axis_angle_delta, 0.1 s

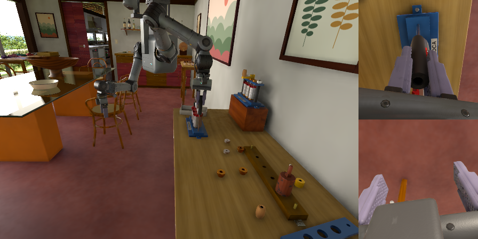R 461 42 784, 0 0 -100, 0 -100 0, 94. L 73 667 1001, 0 0 -100, 71 -71 0, 21. Base. Camera 679 1395 1303, -50 -77 -40, -85 53 4

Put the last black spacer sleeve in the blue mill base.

left position: 0.0 0.0 -2.0; gripper: 1.0
base: 0.0 0.0 0.0
